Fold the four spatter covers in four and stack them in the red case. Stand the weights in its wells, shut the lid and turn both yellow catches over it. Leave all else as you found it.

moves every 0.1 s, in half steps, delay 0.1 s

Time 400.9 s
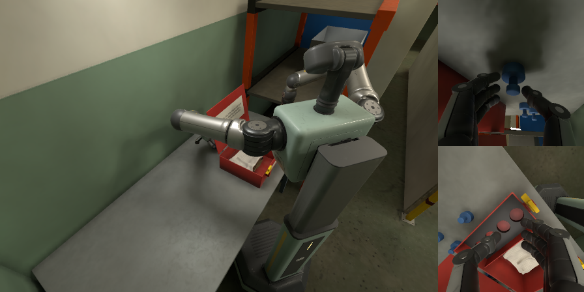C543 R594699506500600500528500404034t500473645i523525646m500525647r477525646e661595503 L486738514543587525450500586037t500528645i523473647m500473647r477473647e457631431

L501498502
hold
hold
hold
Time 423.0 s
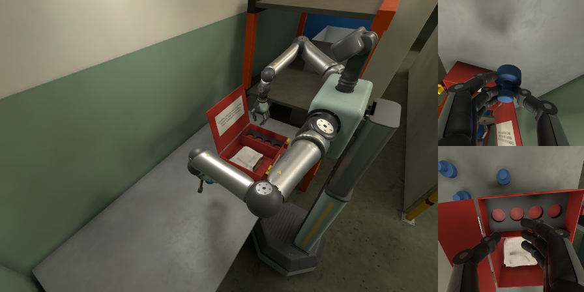C543 R562699524500600500582500442034t500473645i523525646m500525647r477525646e616596564 L483700409513586548403500526013t500509644i523468647m500478645r477470646e529620326

hold
hold
hold
R504500505t500498500i500501500m500501499r500502500 L509496507
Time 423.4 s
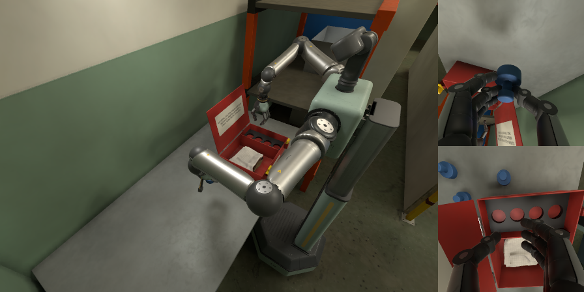C543 R562699524500600500581500442034t500473645i523525646m500525647r477525646e616596564 L483700409513587548403500526013t500509644i523468647m500478645r477470646e529620326

R505500513t500495500i500505500m500505499r500505500 L516496517
R507502521t500491500i500508500m500508499r500508500 L525494528500498500500
R507504525i500508500m500508500r500507500 L530494535500496500500
R505504528r500505500 L534494540
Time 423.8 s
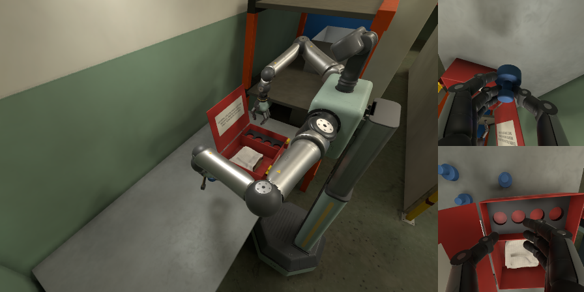C543 R562700528500600500582500442047t500467645i523531646m500532646r477531647e618596565 L487700415513587548403500525013t500509644i523468647m500478645r477470646e529620327

R505504528 L537494541500498500500
R505504528 L536496539500496500500
R505504528 L535496542
R506504530498502501500 L538496543500498500500
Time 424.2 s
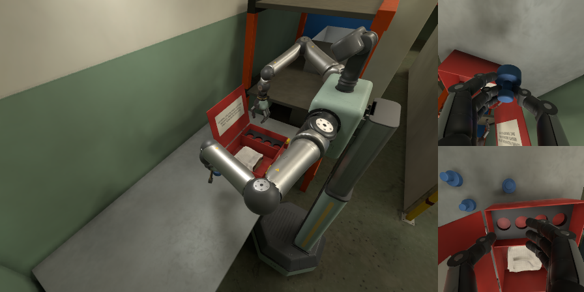C543 R563701534500600500582500442051t500465645i523534646m500534646r477533646e622597567 L495700424512587548403500523013t500509644i523468647m500478645r477470646e527620328

R508504529 L535494542500496500500
R508504529 L537494541
R506504530 L538494543502498499500
R506504530 L535496542502496499500
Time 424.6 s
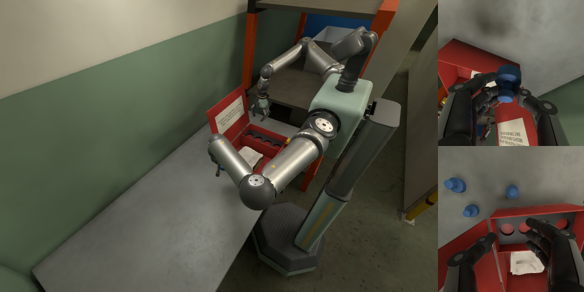C543 R564702540500600499581500442051t500465645i523534646m500534646r477534646e625598568 L501700432511587549402500521013t500509644i523468647m500478645r477470646e525619331

R505504528 L535496542
R505504528 L537496541500498500500e477488527
R506504530e510502504 L535496542500498500500e471486530
R508504529e510498502 L535494542501496502500e470488532
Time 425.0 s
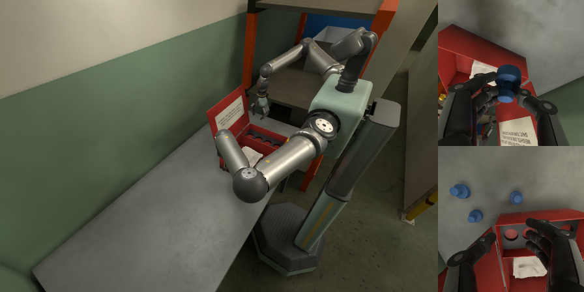C543 R565703547500600499581500441051t500465645i523534646m500534646r477534646e628600570 L509700443509587549402500518013t500509644i523468647m500478645r477470646e519617337

R505504528e508500503 L537496541
R505504528e508502503 L536496539500498500500
R505504526 L534494540500496500500
R503504527499502503500 L534496540
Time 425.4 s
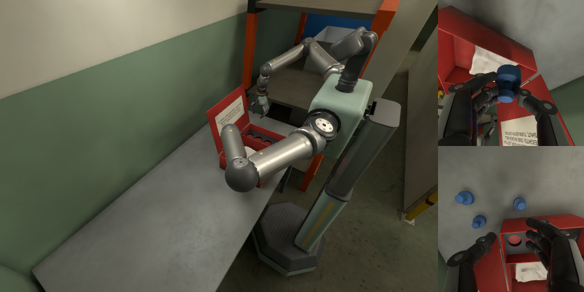C543 R565704554500600499581500442051t500465645i523534646m500534646r477534646e630600570 L516700452508587549401500515013t500509644i523468647m500478645r477470646e513615345

R502506525 L534496540500496500500
R499506522498500501500 L534496540500490500500
R494506522496500502500 L534496538502486499500
R491508519495500504500 L533496536502482499500
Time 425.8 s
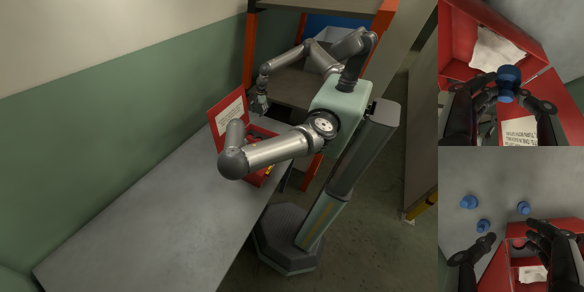C543 R564706559498600497581500441051t500465645i523534646m500534646r477534646e632601571 L523700461504586550400500509013t500509644i523468647m500478645r477470646e508614355

R491508515495500504500 L529496533500482500500
R495504509497500503500 L519496520500488500500
L509496507
hold
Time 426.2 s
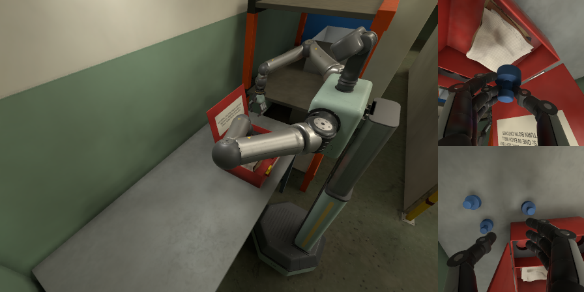C543 R563708562496600495581500441051t500465645i523534646m500534646r477534646e632603572 L527700466500587550400500499013t500509644i523468647m500478645r477470646e505614362

hold
hold
hold
L499496498
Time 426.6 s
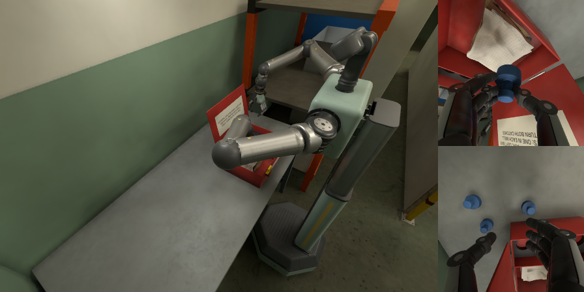C543 R563707561496600495581500441051t500465645i523534646m500534646r477534646e632603572 L527700466500586550400500499013t500509644i523468647m500478645r477470646e505614362

hold
L501498497
hold
hold
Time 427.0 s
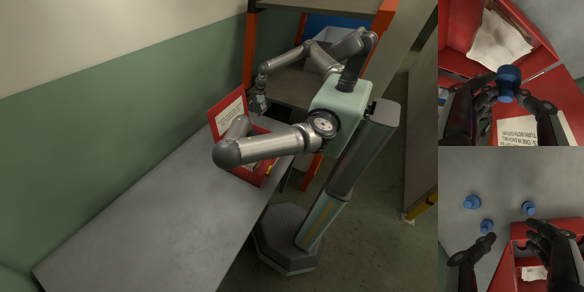C543 R563707561496600495581500441051t500465645i523534646m500534646r477534646e632603572 L527701466500586550400500500013t500509644i523468647m500478645r477470646e505614362

hold
R496502506498500501500 L515496515500492500500e489488535
R488508512494500502500 L529496531500484500500
R486510517493500505500 L534496540500480500500
R488510518493500505500 L534498538497478499500
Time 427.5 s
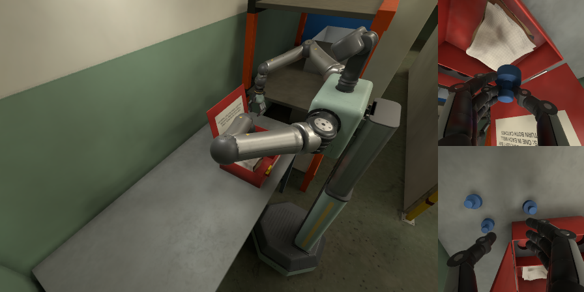C543 R561709563495600492581500441051t500465645i523534646m500534646r477534646e632604572 L530701470496586550400500492013t500509644i523468647m500478645r477470646e502612373

R487508516495500504500 L531496537500478500500
R486508513495500504500 L531496537500480500500
R488508512495500504500 L532496534500480500500
R487508514495500504500 L530496535500480500500
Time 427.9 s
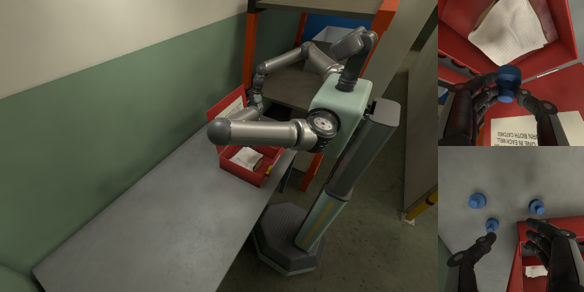C543 R558711567492599489581500441051t500465645i523534646m500534646r477534646e631606572 L535701478489587548402500478013t500509644i523468647m500478645r477470646e500610389

R485508515493500505500 L531496537500480500500e512480599
R486510513493500505500 L531498537500480500500e520478604
R486510513495500504500 L532498534500478500500
R486508513495500504500 L530496535500478500500
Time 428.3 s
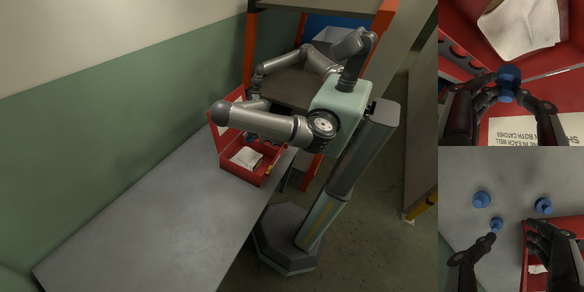C543 R554714570489598484581499441051t500465645i523534646m500534646r477534646e629609572 L542701487481587546408500462013t500509644i523468647m500478645r477470646e504606417

R485508511495500504500 L528498536500480500500
R484510509495500504500 L526500537500480500500
R482512503495500504500 L525502539500480500500
R480514500495500504500 L522502541500480500500e542486569
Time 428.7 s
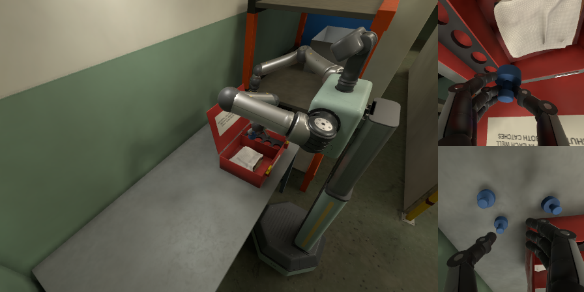C543 R550716573486597480581500441051t500465645i523534646m500534646r477534646e626612571 L548701496474587542415500448013t500509644i523468647m500478645r477470646e512605436

R479516496493500505500 L516506543502480499500e550476566
R479516492493500505500 L512508545502480499500
R480518489495500504500 L510508544500480500500
R475518487496500506500 L509508546500482500500e542500547
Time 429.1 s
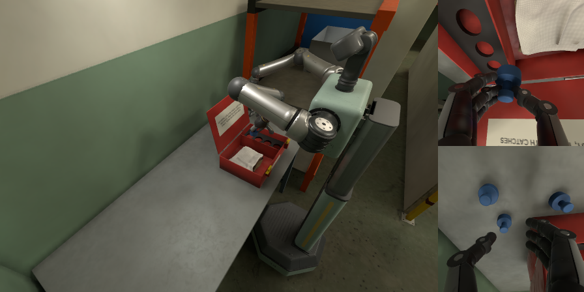C543 R545720573483595475581499441051t500465645i523534646m500534646r477534646e623616570 L551704507468587538424500435013t500509644i523468647m500478645r477470646e522603449

R477520486495500504500 L507510547500482500500e548490547
R479520485495500504500 L508510549500482500500e547500545
R479520487495502504500 L506508545500482500500e537514536
R480518489495502504500 L506508539502484499500e533520532
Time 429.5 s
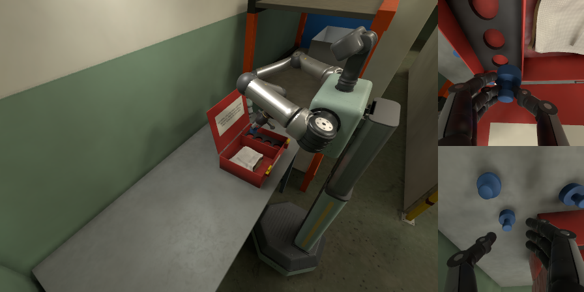C543 R540725570480594472581500441051t500465645i523534646m500534646r477534646e619621569 L552707518463587532434499425013t500509644i523468647m500478645r477470646e533603459

R485512489497500503500 L504506531503488501500
R489506489 L504502520503490501500
R495502493 L504498509
hold
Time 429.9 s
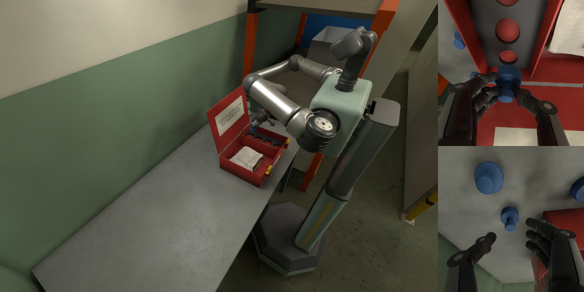C543 R537728569478593470581500441051t500465645i523534646m500534646r477534646e617623568 L553709524459587529441500419013t500509644i523468647m500478645r477470646e537606463

L500496496500500500500
L500496496
hold
hold
R500496496
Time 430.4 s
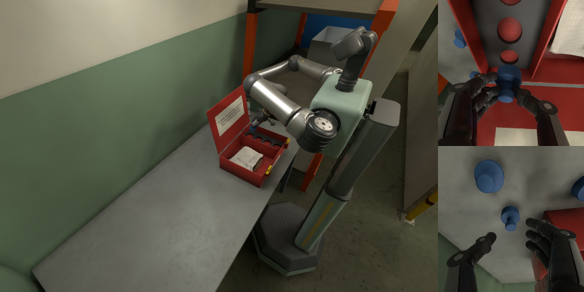C543 R537728569478593470581500441051t500465645i523534646m500534646r477534646e617623568 L553709525459587529441500419013t500509644i523468647m500478645r477470646e537606463

L500494496
hold
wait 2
L499500498502500499500
L496506502
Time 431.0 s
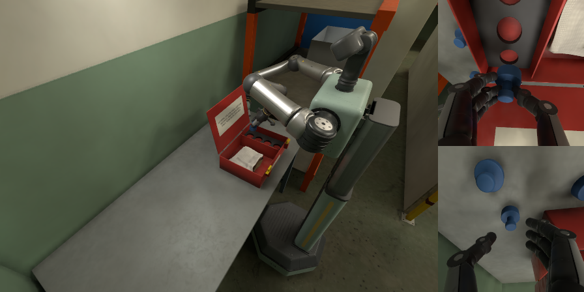C543 R537728569478593470581500441051t500465645i523534646m500534646r477534646e617623568 L553709525460587530441500419013t500509644i523468647m500478645r477470646e537606463

L493510503503500497500
L491512504505500496500
L489516505506500498500
L492520506506500498500
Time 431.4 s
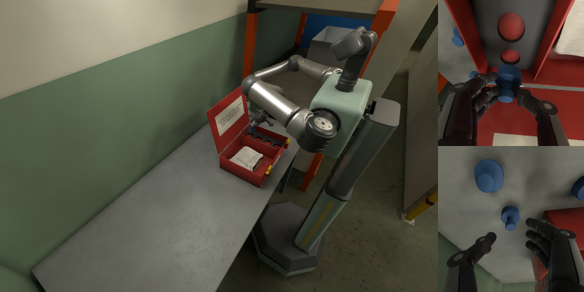C543 R537728569478593470581500441051t500465645i523534646m500534646r477534646e617623568 L550713526461587532441503419013t500509644i523468647m500478645r477470646e535609462

L495520504506500498500
L498522501
L499522498e493532499
Re492502497 L501522497e490540496
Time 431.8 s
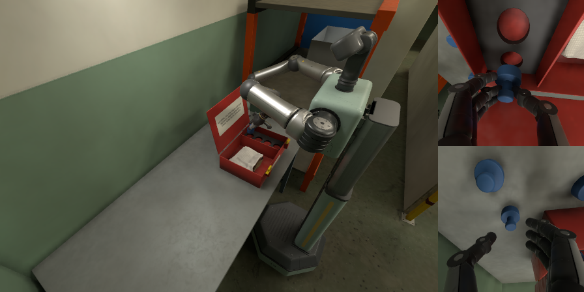C543 R537728569478593470581500441051t500465645i523534646m500534646r477534646e617623568 L549718527462586533441506419013t500509644i523468647m500478645r477470646e534612461

L501522497
L501520497
L503514497
L503510497
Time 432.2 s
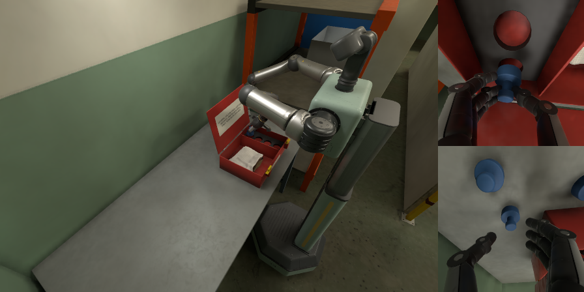C543 R537728569478593470581500441051t500465645i523534646m500534646r477534646e617623568 L549724527462586533441505419013t500509644i523468647m500478645r477470646e533619461

hold
hold
hold
L499496494499500498500
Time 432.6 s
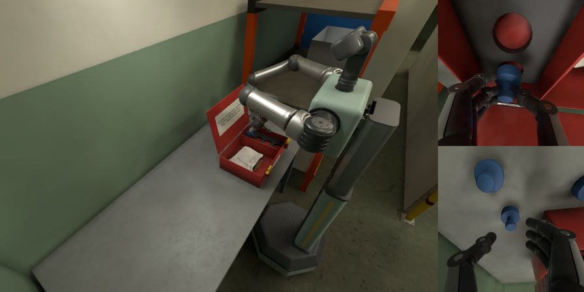C543 R537728569478593470581500441051t500465645i523534646m500534646r477534646e617623568 L549725528462586533441506419013t500509644i523468647m500478645r477470646e533620461

hold
L499496494
hold
hold
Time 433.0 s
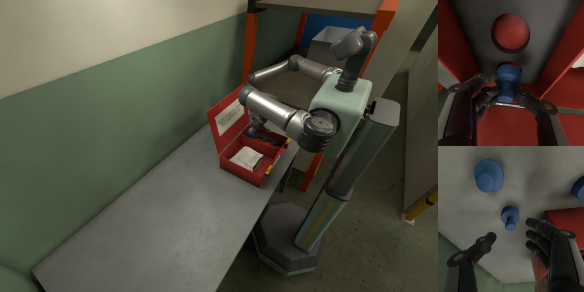C543 R537728569478593470581500441051t500465645i523534646m500534646r477534646e617623568 L549725527463587533441505419013t500509644i523468647m500478645r477470646e533620461

hold
L502498495
L502502495
L501502497
L501502497
L503502497
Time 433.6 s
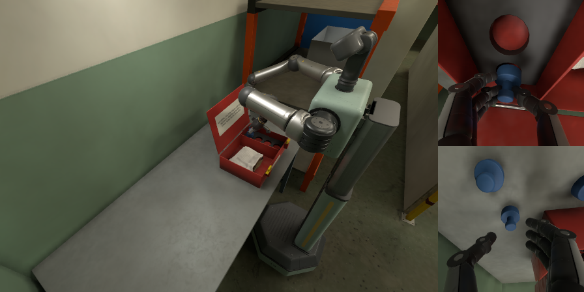C543 R537728569478593470581500441051t500465645i523534646m500534646r477534646e617623568 L549726527463587533441505419013t500509644i523468647m500478645r477470646e533621461

L501494497
L499492498
hold
hold
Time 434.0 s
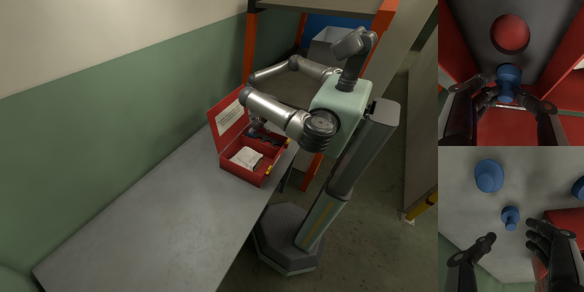C543 R537728569478593470581500441051t500465645i523534646m500534646r477534646e617623568 L549726527463587533441505419013t500509644i523468647m500478645r477470646e533621461

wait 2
L503496497
L505496496
L505494496
L504494494
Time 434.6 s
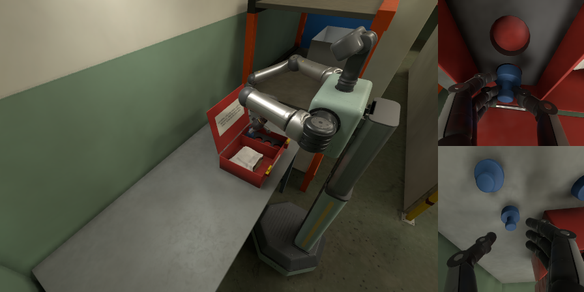C543 R537728569478593470581500441051t500465645i523534646m500534646r477534646e617623568 L550726527463587533441505419013t500509644i523468647m500478645r477470646e533621461

hold
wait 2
L501498497
L501500497
L501500497503500501500
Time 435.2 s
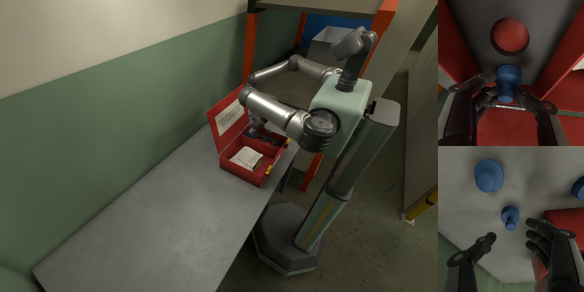C543 R537728569478593470581500441051t500465645i523534646m500534646r477534646e617623568 L550726527463587533441505419013t500509644i523468647m500478645r477470646e533621461

L501502497e497512497
Re492504497 L501502497e493522494
L501502497e492524492
L501502497e498520494
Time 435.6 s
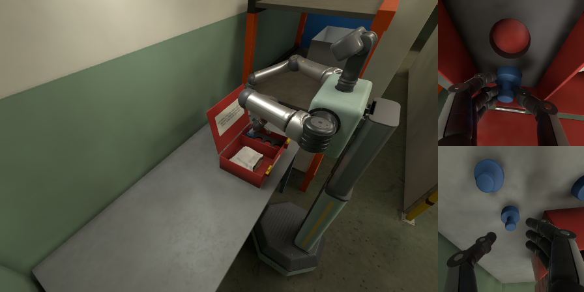C543 R537728569478593470581500441051t500465645i523534646m500534646r477534646e617623568 L550727527462586534441506419013t500509644i523468647m500478645r477470646e532625460

L501502497e499510498
L501502497
L501502497
L500502496
